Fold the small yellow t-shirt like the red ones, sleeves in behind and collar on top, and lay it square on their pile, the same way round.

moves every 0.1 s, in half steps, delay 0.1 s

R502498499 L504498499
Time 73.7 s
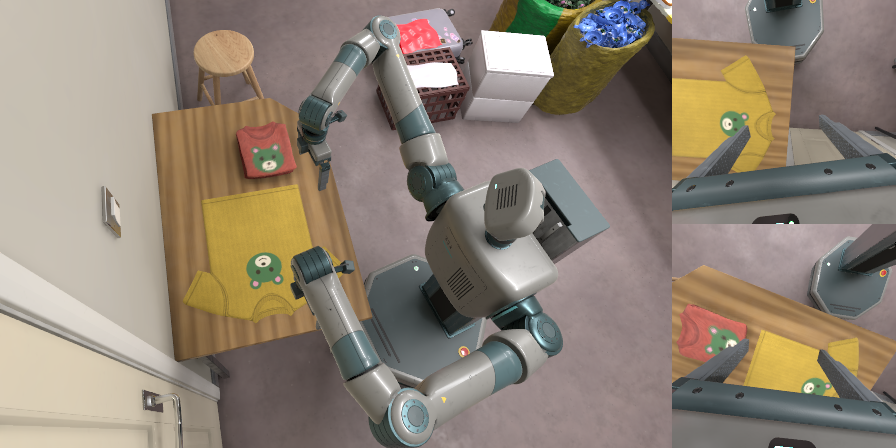C565 R505798428500600500543500410128e550735500 L505790324500600500543500410128e550734252

R504494499 L502494499
R504486499e498490499 L502486499e499490502
R504472499e498476499 L502474499e499476502
R502458499e498460499 L504458499e499462502
R502444499e498450499 L504444499e499452502
R502434499e499444498 L504434499e499444504
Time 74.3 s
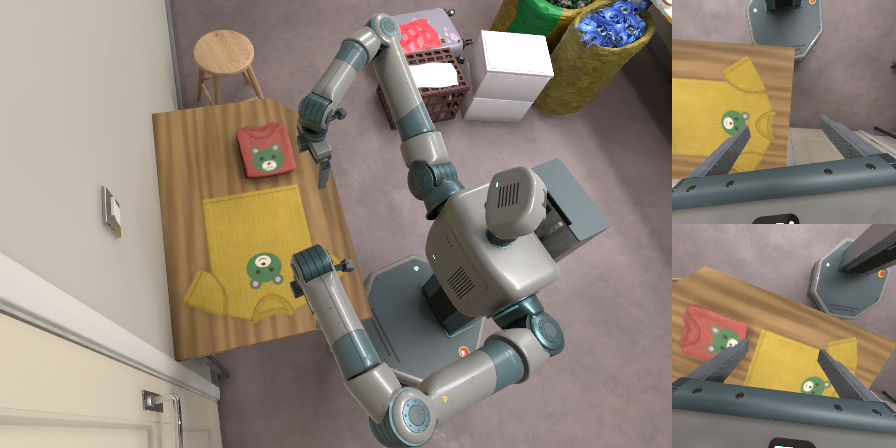C565 R505795428500600500543500410128e550732500 L505787324500600500543500410128e550731252

R504438499e498446499 L504438499e499446502
R504440499e498444499 L504440499e499446502
R504442499e498446499 L502442499e499446502
R502444499e498446499 L502444499e499448502
R502446499e498450499 L502446499e499450502
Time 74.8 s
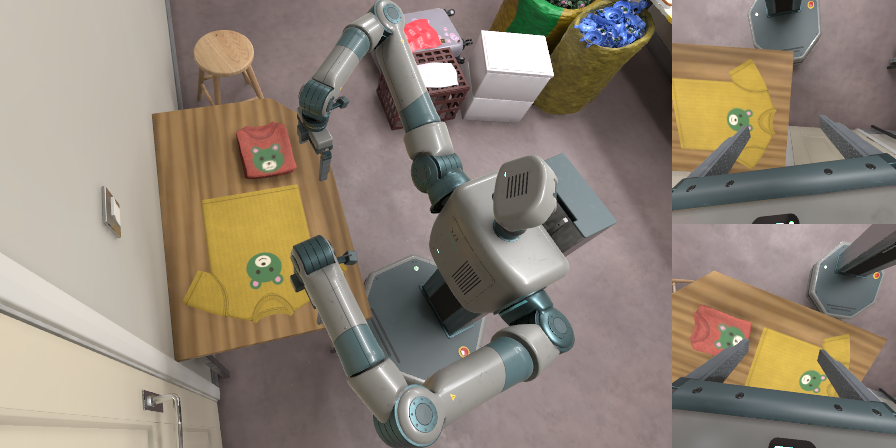C565 R505783428500600500543500410128e550721500 L505775324500600500543500410128e550720253

R502448499e496452499 L504448499e499452502
R504448499e496452501 L504450499e498452501
R504446499e496448501 L504446499e498450501
R504442499e498444501 L504442499e499446502
R504444499e498446499 L504444499e499448502
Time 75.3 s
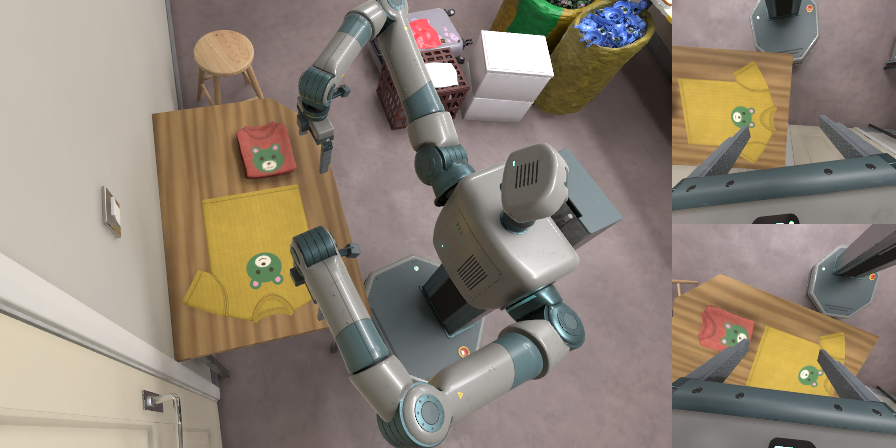C565 R505772428500600500543500410128e550710500 L505765324500600500543500410128e550710253

R502444499e498448499 L504446499e499450502
R502448499e496452499 L502448499e499452502
R502448499e496452499 L502448499e497452503
R504448499e496450501 L502448499e497450503
R504446499e496448501 L504446499e496448501
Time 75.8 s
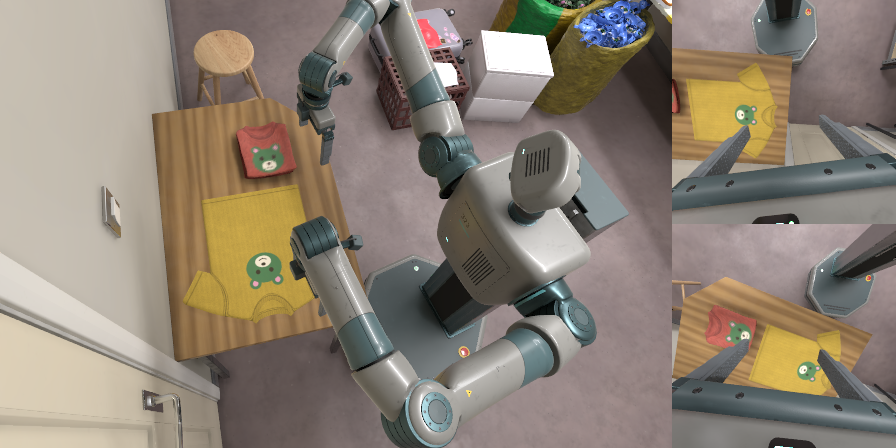C565 R505762428500600500543500410128e550700500 L505754324500600500543500410128e550699253

R504450499e496448501 L504452499e496450499
R504460499e496458501 L503462497e498460499
L503476497
hold
L502494499
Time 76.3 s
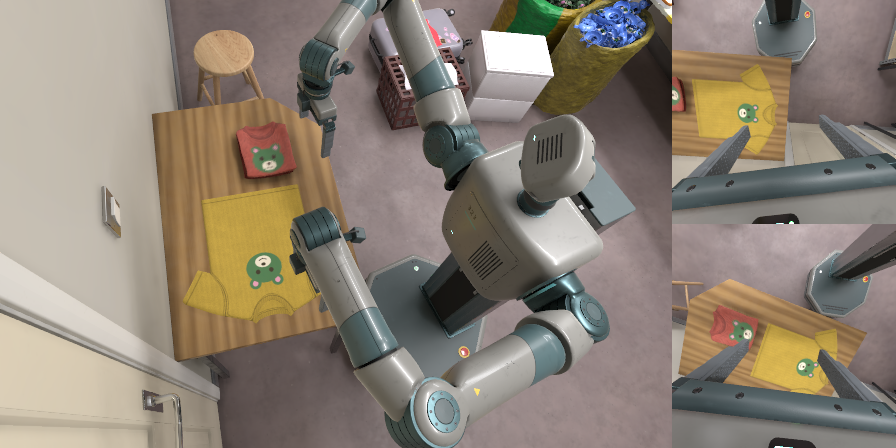C565 R505753428500600500543500410128e550691500 L505746324500600500543500410128e550690252

hold
hold
hold
B500498499
B498491496
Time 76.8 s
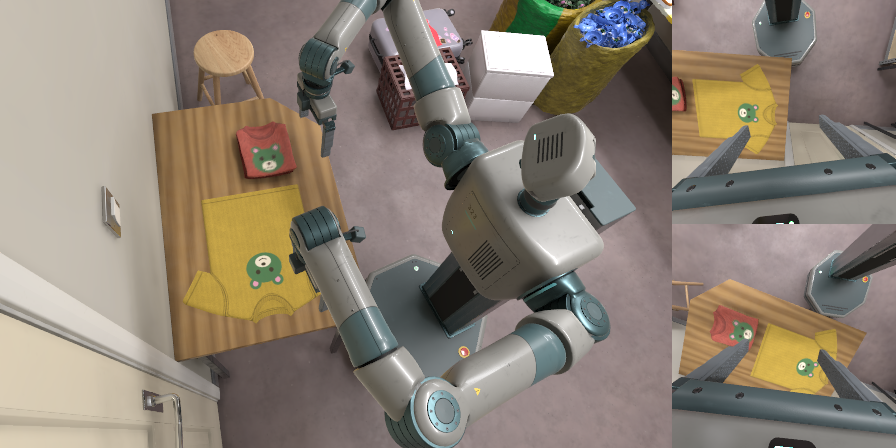C565 R505753428500600500543500410128e550690500 L505745324500600500543500410128e550690253

B495480490
B491469484
B488459478
B486451474
B485445472
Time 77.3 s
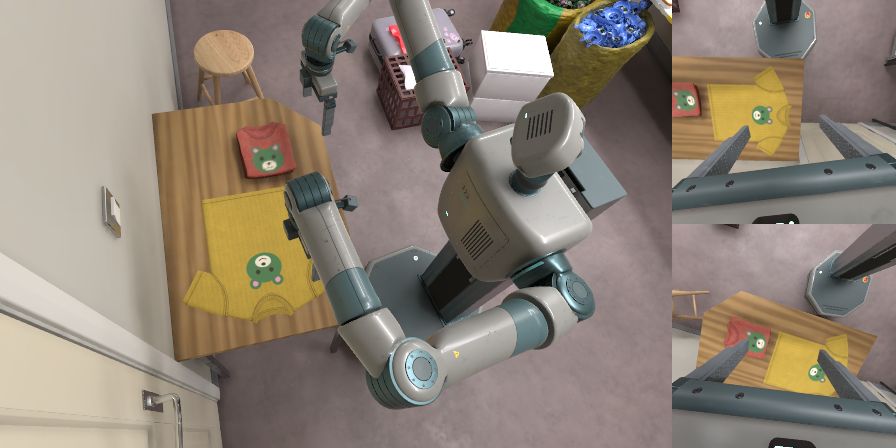C565 R507753449500600500538500407128e555691516 L501745345500600500538500407128e543689269

B484443471
B484443471
B484446471
B486451474
B488459478
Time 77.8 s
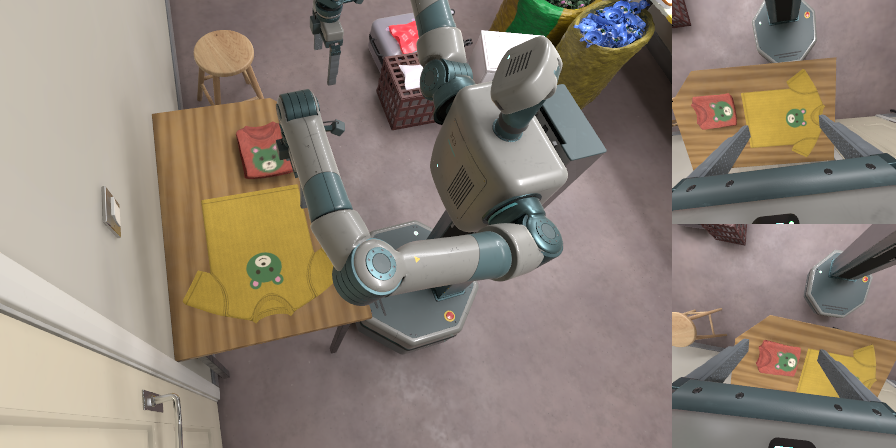C565 R513753494500600500528500404128e567690554 L495745391500600500528500404128e530689309

B491468483
B495479489
B498491495
hold
hold
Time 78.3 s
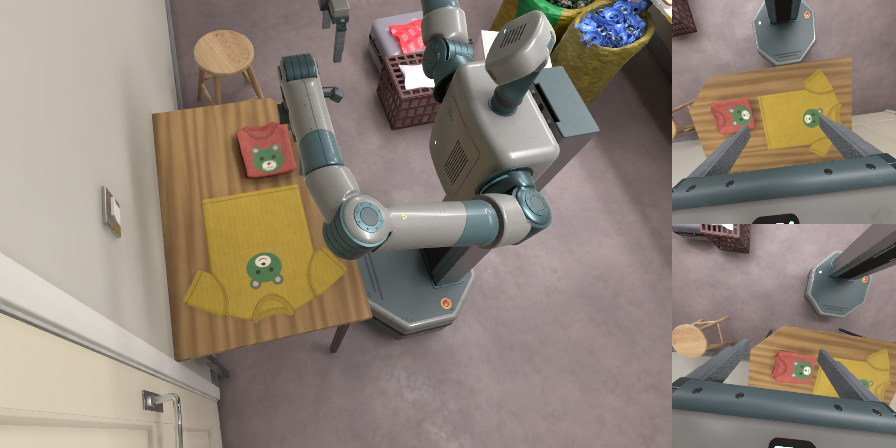C565 R517753511500600499524499403128e575690572 L495745409500600499523499403128e525690329

hold
hold
hold
hold
hold
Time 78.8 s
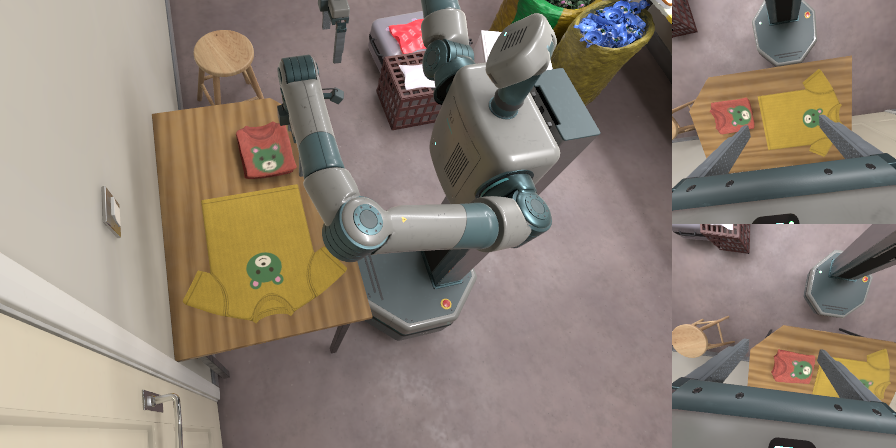C565 R517753511500600500524500403128e576690572 L495745409500600500523500403128e524690330

hold
hold
hold
R503498501
hold
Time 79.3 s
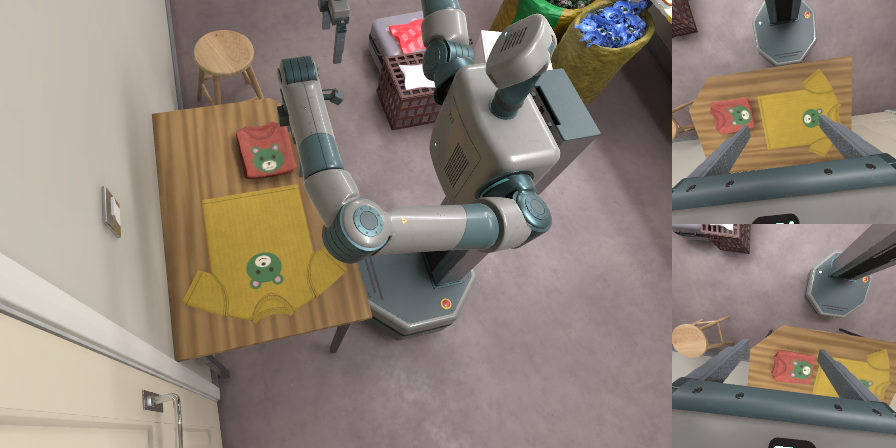C565 R517753510500600500524500403128e575690572 L495745408500600500524500403128e524690329

hold
E507500
E529501
E562502
E592503
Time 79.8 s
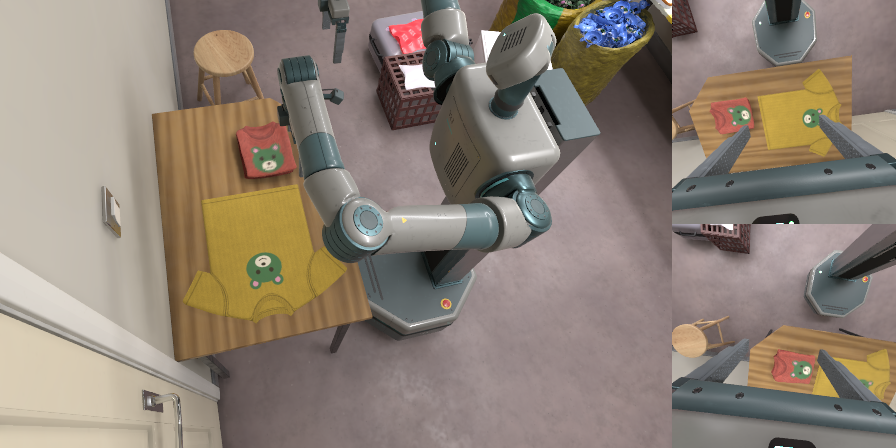C565 R517753510500600500524500403128e575690572 L495745409500600500524500403128e524690330

E609504
E606504
E583503
hold
hold
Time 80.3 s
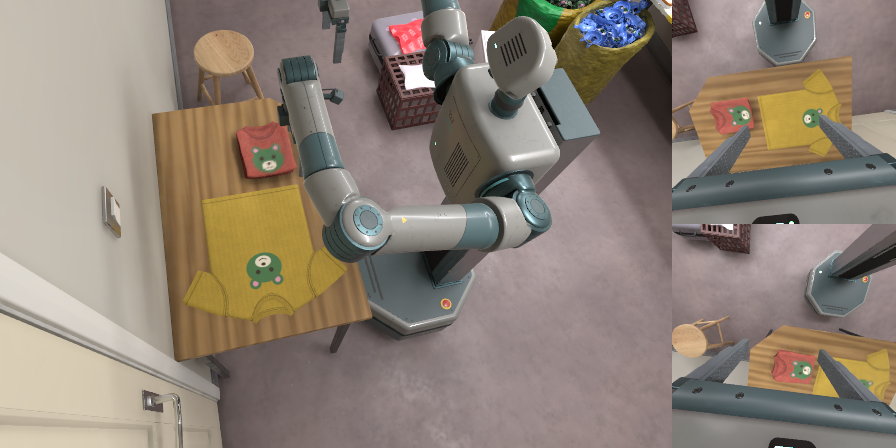C565 R517753511500600500524500403128e575690572 L495745409500600500524500403128e524690330

hold
hold
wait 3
L498510488500494500497
L491522476500488500494
L487534464500480500500
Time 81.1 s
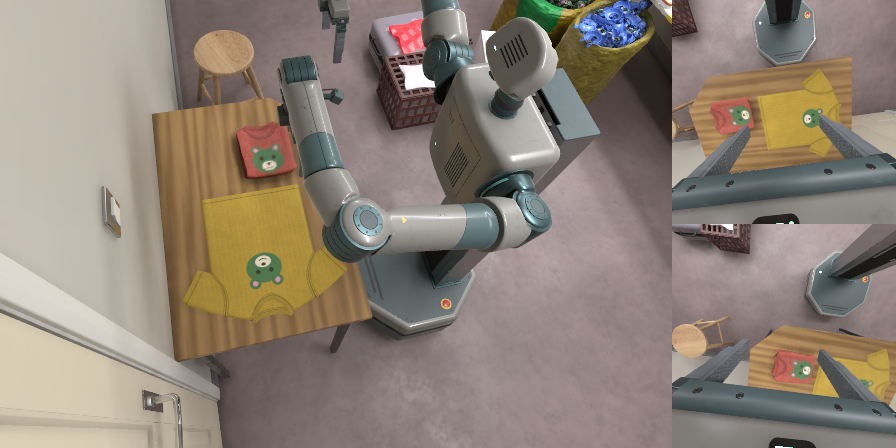C565 R517753511500600500524500403128e575690572 L495745408500600500524500403128e524690329

L482540457500476500495
L481546453500474500500
L479550450500472500496
L476554446500468500500
L475560441500466500494
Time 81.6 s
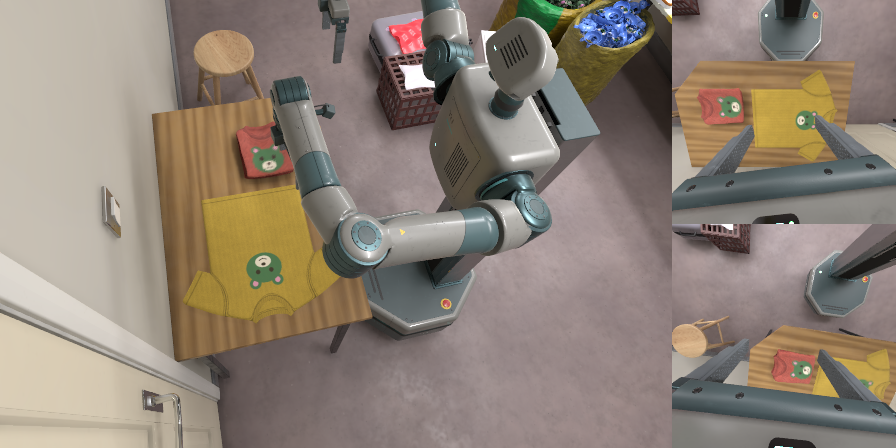C565 R517753510500600500524500403128e575690572 L491754401500600500539500408113e525694323

L473562437500464502500
L472566433500464502494
L470570431500462502500
L468572428500460500494
L467576426500458500500
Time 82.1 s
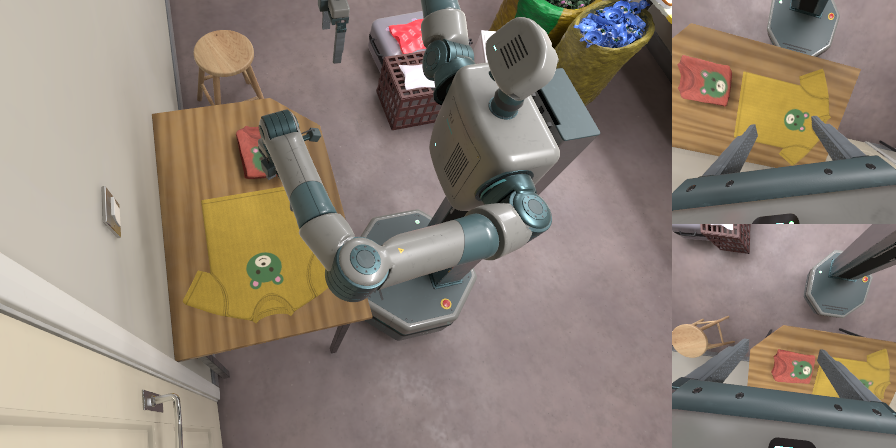C565 R517753510500600500524500403128e575690572 L485766388500600500560500420101e526702314

L465576426500456500494
L465578422500456502500e512540461
L463578422500456502494
L466580420500454502500
L465580422500454502494
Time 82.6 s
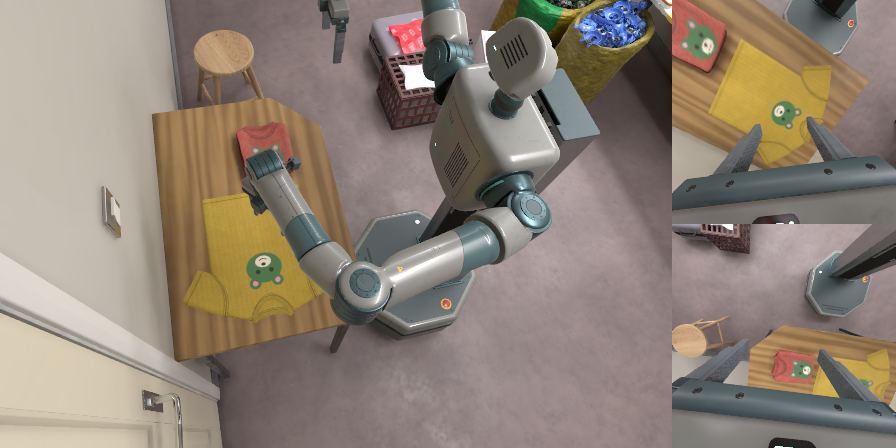C565 R517753510500600500524500403128e575690572 L478782374500600500581500441083e529711305

L465580422500454500500
L463578424500456500494
L465576424500458500500
L465574426500458502494
L468574428500460502500
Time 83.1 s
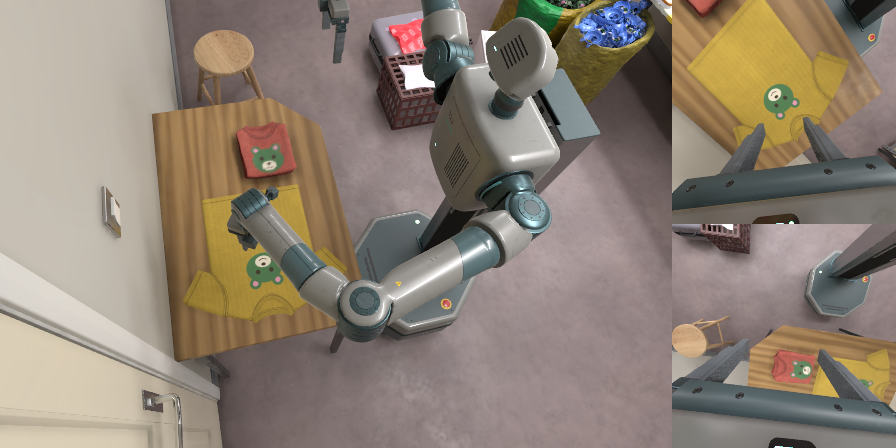C565 R517753510500600500524500403128e576690572 L470798359501600500595499469071e531720300

L468572428500460502496
L470568433500462502500
L471564437500464502495
L473560441500466502500
L476556444500468502497
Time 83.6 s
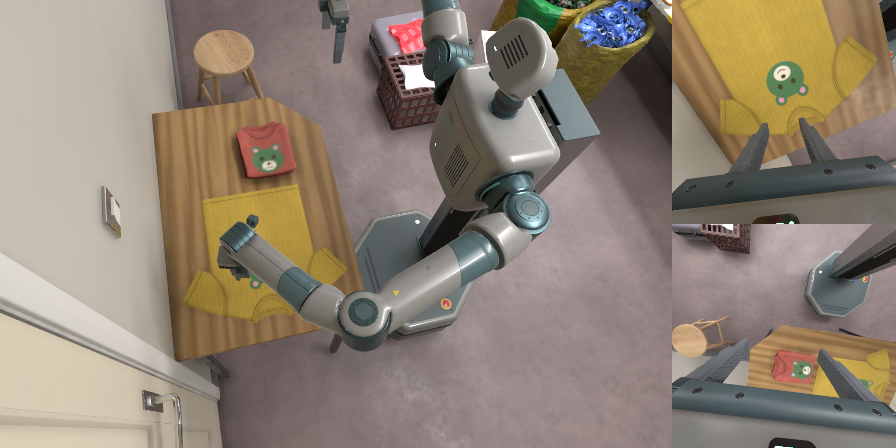C565 R517753510500600500524500403128e576690572 L463813345501600500600499496056e532729297

L478552448500470502500
L479548450500472502497
L483544455500474500500
L484536461500478500500
L490526474
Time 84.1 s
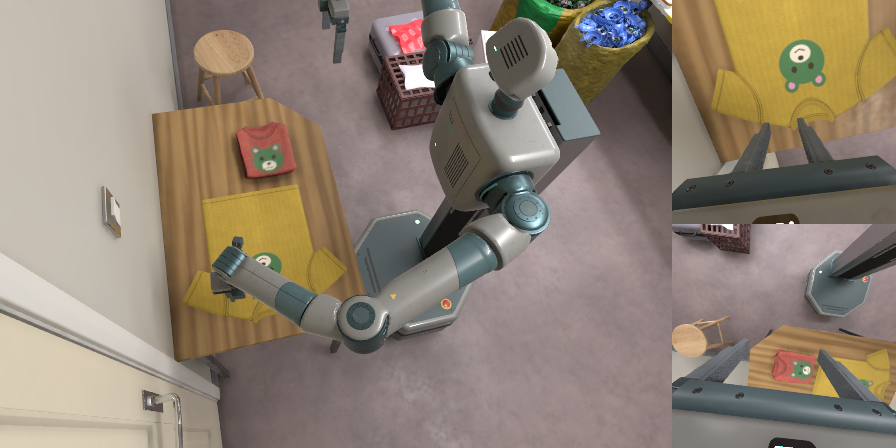C565 R517753510500600500524500403128e576691572 L459823335500600501599500517050e533736297

L494512485498492502500
hold
hold
hold
hold
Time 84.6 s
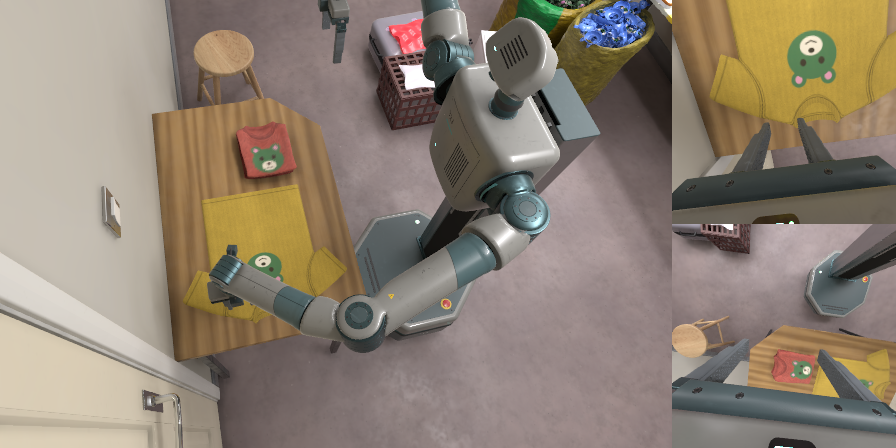C565 R517753511500600500524500403128e576691572 L457827331500600500597500524050e533738298

hold
hold
L504496499
hold
L505496497
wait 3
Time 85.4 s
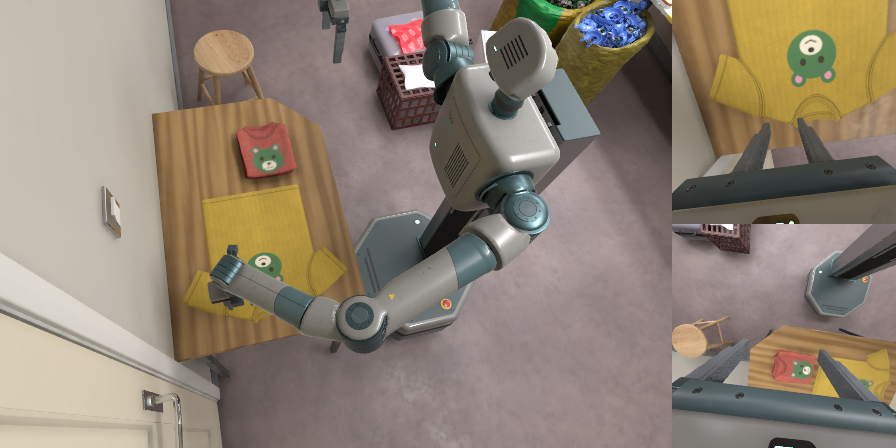C565 R517753510500600500524500403128e576690572 L457827331500600500597500524050e533737298

hold
R502500498
R498502500498504500500
R494506499496508501500
R488512500492514501500e491528507
R480516499490518500500e486540510
R472524500486524500500e480552511
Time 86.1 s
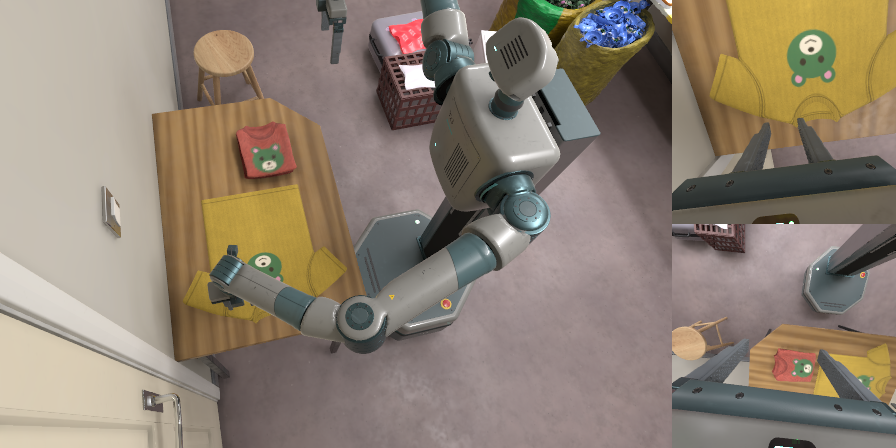C565 R515754511500600497519497402128e575692572 L457827331500600500597500524050e533737298

R466530499484528498500e478560513
R458538498482534497500e472570512
R452544495481538495500e464580509
R447552490481540495500e462590508
R442560485479542493500e453600503
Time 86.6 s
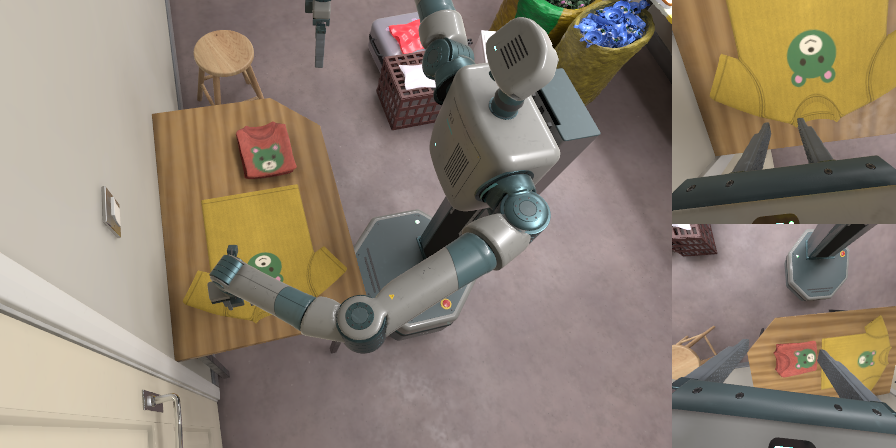C565 R507761510501599485497485401128e572704575 L457827331500600500597500524050e533737298

R437566478479544489500
R432574469480546487500
R427580461480546483500e426614483
R425588450481546481500e419610472
R421590437483546479500e415606463
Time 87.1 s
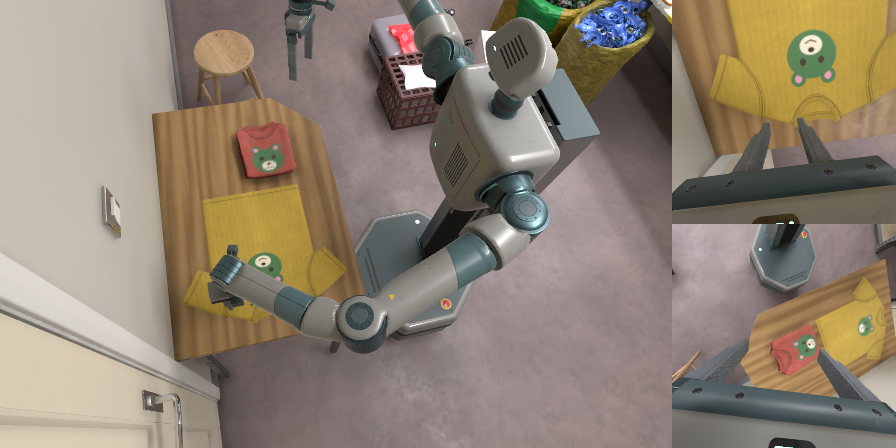C565 R493776505503595470465473410128e561724574 L457827331500600500597500524050e533737298

R420594425487546478500e406604451
R420594413491544476500e398594440
R420594403496542475500e393586429
R421590393500538476500e389576418
R427586384504536476500e388564410
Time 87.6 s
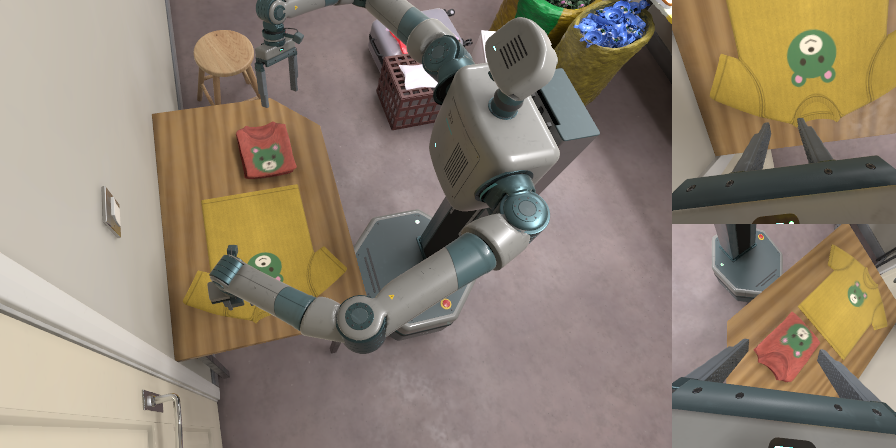C565 R475797487509592461433477429128e539746561 L457827331500600500597500524050e533737297

R430582378508534477500e387552402
R434576377511532479500e389540394
R436568375515530482500e392526388
R440560378520530487500e396514385
R441552382524528491500e401502382
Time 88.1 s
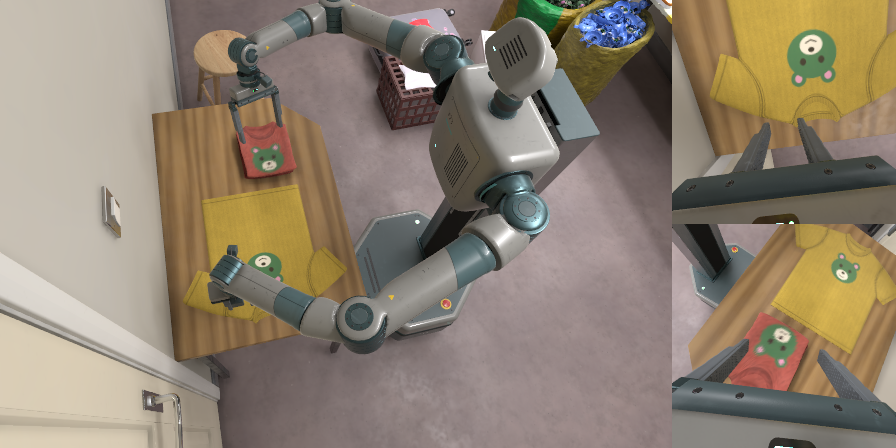C565 R461813463516592465417493445128e517754541 L457827331500600500597500524050e533737297

R444542388525526494500e409494381
R447534395527524498500e415486380
R450526403526524502500e425480383
R453518412526522504500e432474387 L504498501
R453510422525520508500e442470392
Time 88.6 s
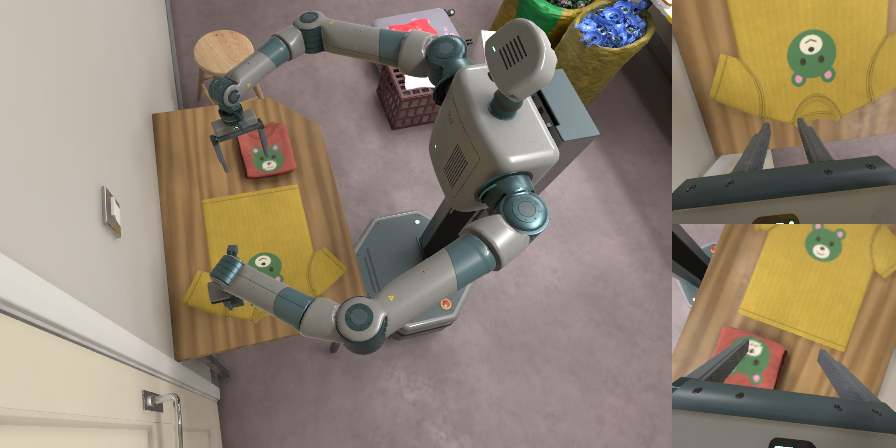C565 R452820444514596478409504458128e503752522 L457827331500600500597500524050e533737297

R456504433525518510500e451470399
R458500441523518512500e458468407
R461496450521516511500e465470414
R466492456518514513500e471468425
R471490465516512513500e476472434
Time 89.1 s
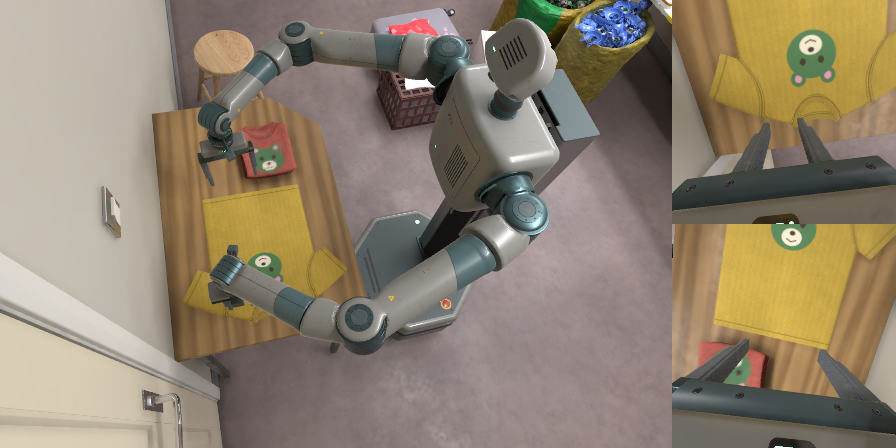C565 R443821431507599492404504471128e494746503 L457827331500600500597500523050e533737297

R476490472513510510500e482476445
R481490479509508507500
R486492486
R493494491503502505500
hold
